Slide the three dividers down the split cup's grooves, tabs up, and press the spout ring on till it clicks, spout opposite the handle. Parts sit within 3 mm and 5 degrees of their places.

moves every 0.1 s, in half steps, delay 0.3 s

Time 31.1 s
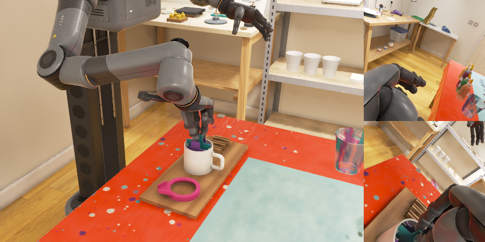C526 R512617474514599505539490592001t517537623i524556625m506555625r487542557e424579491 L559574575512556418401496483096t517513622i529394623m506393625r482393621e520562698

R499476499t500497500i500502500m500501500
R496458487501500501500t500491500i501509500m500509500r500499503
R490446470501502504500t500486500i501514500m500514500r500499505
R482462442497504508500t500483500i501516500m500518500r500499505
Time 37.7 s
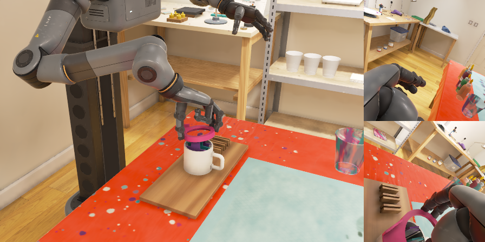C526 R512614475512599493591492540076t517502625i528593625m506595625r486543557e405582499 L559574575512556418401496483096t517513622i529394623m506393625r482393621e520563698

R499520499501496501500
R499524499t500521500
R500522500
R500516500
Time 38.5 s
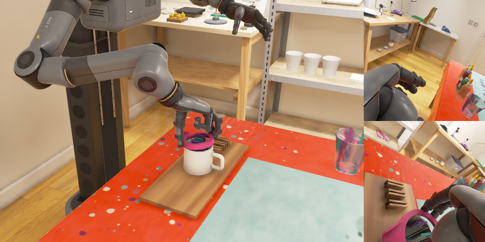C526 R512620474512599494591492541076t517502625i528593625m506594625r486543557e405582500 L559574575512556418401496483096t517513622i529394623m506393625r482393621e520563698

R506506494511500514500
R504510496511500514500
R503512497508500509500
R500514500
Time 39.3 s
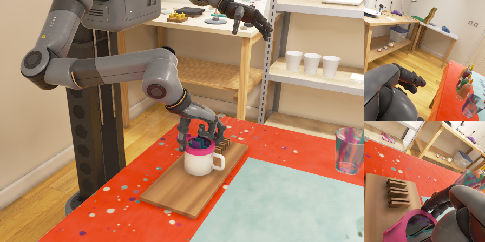C526 R513623473502600502591497541076t516502625i528593625m506594625r486543557e411581496 L559574575512556418401496483096t517513622i529394623m506393625r482393621e520563698

R500500500
R500496500
R500492500
R500492500
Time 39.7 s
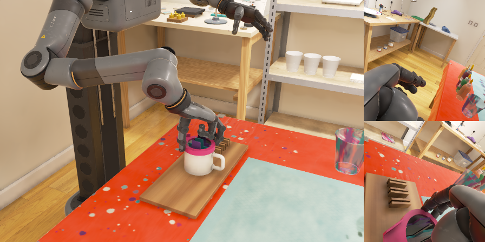C526 R513623473502600502591497541076t516502624i528593625m506594625r486543557e411581496 L559574575512556418401496483096t517513622i529394623m506393625r482393621e520563698

hold
hold
hold
R500502500499502499500
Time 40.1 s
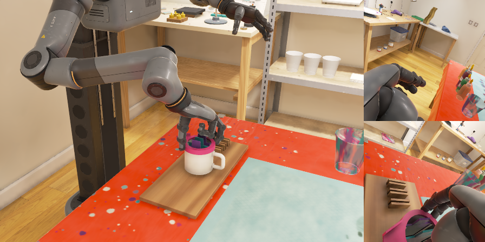C526 R513622473502600502591497541076t516502624i528593625m506594625r486543557e411581496 L559574575512556418401496483096t517513622i529394623m506393625r482393621e520563698

R499506501t502516501i499491501m500492500
Rt501505500i500497500m500497500
Rt500499500i500501500m500501500
Ri500501500
Rt500499500i500502500m500502500
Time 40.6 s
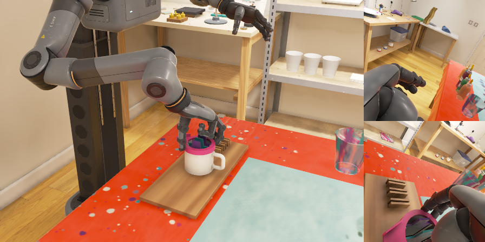C526 R513623473503600502592497540076t517501625i528593625m506594625r486543557e410581497 L559574575512556418401496483096t517513622i529394623m506393625r482393621e520563698

Rt500499500i500502500m500503500
Rt500494500i500502501m500507500r500499501
Rt500491499i500503501m500507500r500499505
R500500500501500499500t500493499i501506499r500497507
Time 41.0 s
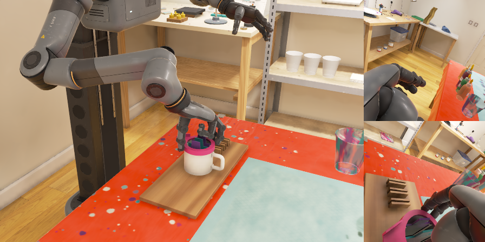C526 R513623474503600501592497540081t517499624i528595625m506596625r486543557e410582497 L559574575512556418401496483096t517513622i529394623m506393625r482393621e520563698

Rr500498507
hold
Rr500500503
R500498500t500499500i500501500
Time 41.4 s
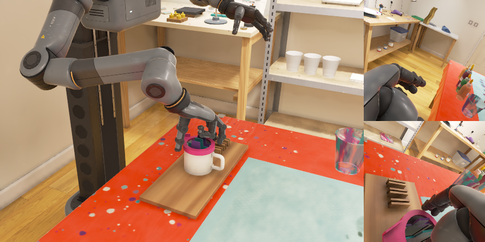C526 R513623474503600502591496540095t516490623i529601625m506603625r487541563e410582497 L559574575512556418401496483096t517513622i529394623m506393625r482393621e520563698

R500488500m500501500
R500472500
R497444500499502499500
R493426496497504497500
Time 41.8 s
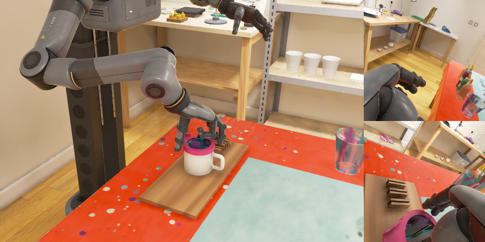C526 R513622474503600502591496540096t516489623i529603625m506604625r487540566e410582497 L559574575512556418401496483096t517513622i529394623m506393625r482393621e520563698

R482432484492512491500
R469450472486520486500
R461464466483526483500
R459472464483526483500
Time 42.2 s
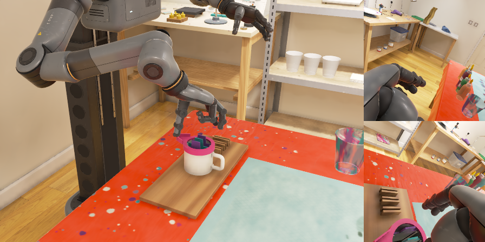C526 R512610473506600500592495538096t516489623i529602625m506604625r487540567e409579495 L559574575512556418401496483096t517513622i529394623m506393625r482393621e520563698

R462478464482526482500
R463478466482526482500
R463478466482528482500e467520558
R462478464480526483500e476522558
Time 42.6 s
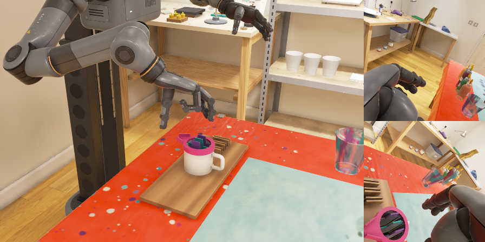C526 R504602464517597485597486521096t516489623i529602625m506604625r487540567e398579501 L559574575511556418401496483096t517513622i529394623m506393625r482393621e520563698

R465480467482524484500e480520554
R469482472485522484500
R479486479489516489500
R486494486493510493500
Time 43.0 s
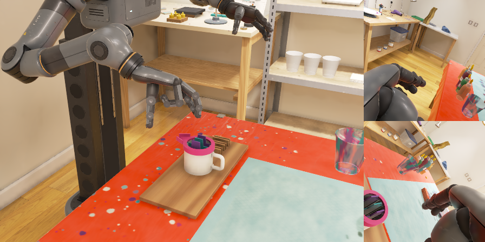C526 R496597456525591468597475504096t516489623i529602625m506604625r487540567e391583513 L559574575512556418401496483096t517513622i529394623m506393625r482393621e520562698

R493496493497506497500
hold
hold
hold
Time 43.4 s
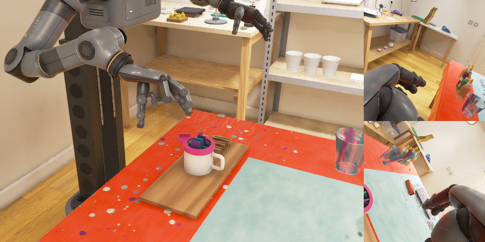C526 R492594452528587459594467496096t516489623i529602625m506604625r487540567e388586521 L559574575512556418401496483096t517513622i529394623m506393625r482393621e520562698

hold
hold
hold
hold
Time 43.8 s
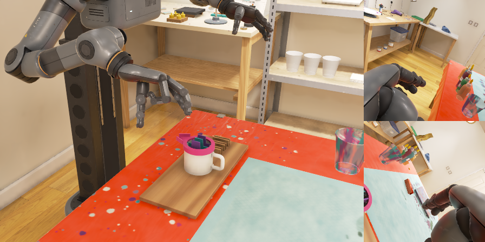C526 R492594452528587458594468495096t516489623i529602625m506604625r487540567e388586522 L559574575512556418401496483096t517513622i529394623m506393625r482393621e520562698

hold
hold
hold
hold
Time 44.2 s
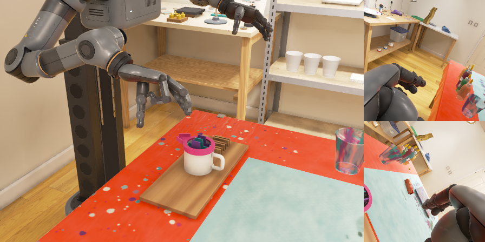C526 R492594452528587458594468495096t516489623i529602625m506604625r487540567e388586521 L559574575512556418401496483096t517513622i529394623m506393625r482393621e520562698

done
